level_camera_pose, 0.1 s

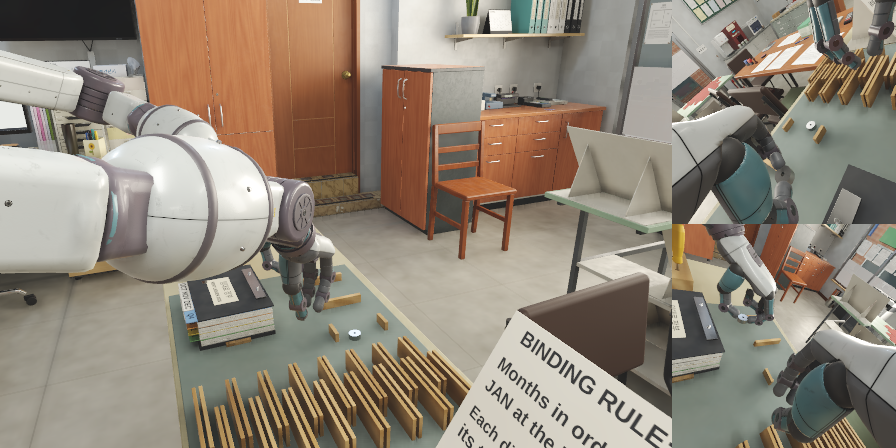R -57 414 734, -4 100 6, 46 -4 89, 14, tips 21 41 153, 33 75 154, 9 75 154. L -106 460 952, 6 100 -1, -98 6 19, 9, tips 24 -36 133, 27 -75 135, 9 -56 79. Base. Camera 1351, -1 34 94, 100 2 0
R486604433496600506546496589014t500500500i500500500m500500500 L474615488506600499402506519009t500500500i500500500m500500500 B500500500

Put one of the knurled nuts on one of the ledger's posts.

L462615494505600500401505509000t500494498i501505498
